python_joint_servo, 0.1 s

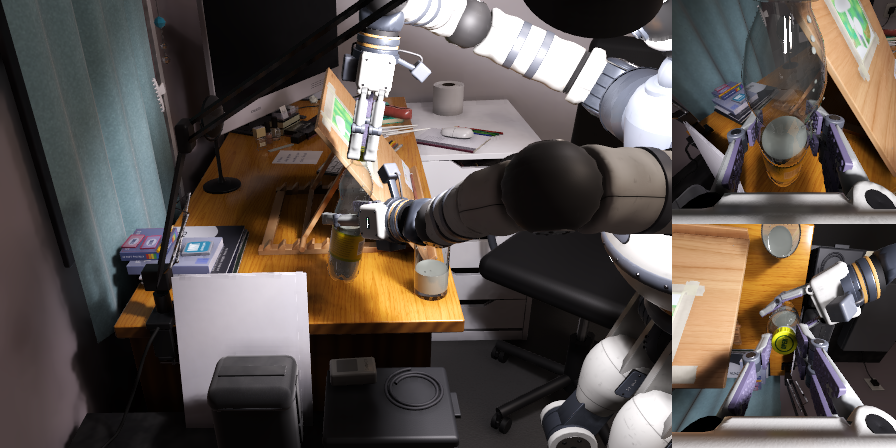R joints 126 22 93 78 103 97 -125, 466 -81 287, 18 6 -98, -6 100 5, 30. L joints 118 21 53 107 -19 28 118, 495 -85 159, 58 -75 -31, -81 -56 -17, 54. Torso joints 426. Camera 465 815 608, 5 -89 -46, -100 -3 -5
right.servo_j([2.201, 0.382, 1.615, 1.369, 1.795, 1.696, -2.180])
right.gripper.move(0.030)
left.servo_j([2.053, 0.371, 0.928, 1.866, -0.338, 0.497, 2.052])
left.gripper.move(0.054)
torso.move(0.426)

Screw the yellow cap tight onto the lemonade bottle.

right.servo_j([2.226, 0.378, 1.573, 1.372, 1.817, 1.679, -1.686])
right.gripper.move(0.020)
left.servo_j([2.055, 0.375, 0.928, 1.871, -0.339, 0.499, 2.051])
left.gripper.move(0.048)
